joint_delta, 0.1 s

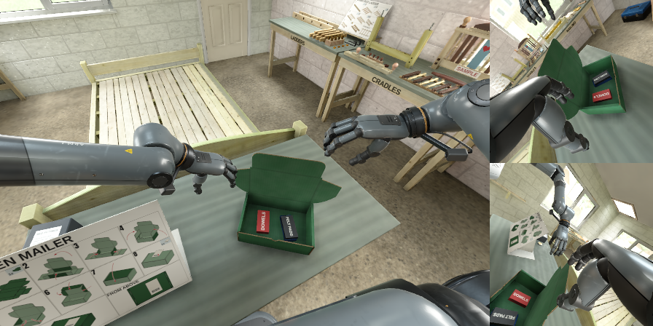R joints -26 65 41 122 128 -75 -53, 399 -341 1150, 17 38 -91, 37 83 41, 60, tips 16 8 123, 27 85 125, 6 85 124, -16 85 121. L joints 96 57 -104 122 88 -24 -4, 475 -26 1033, 8 -1 -100, -8 100 -2, 80, tips 17 2 123, 28 -94 125, 6 -95 125, -17 -95 121. Torso joints 754. Base. Head -15 48. Camera 126 -20 1507, 65 -17 -74, -26 -97 0

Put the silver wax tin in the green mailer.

R500501500500500500501501t500500500i500500500r500500500 L478537543444647449357501t500500500i500500500m500500500r500500500 B500500500
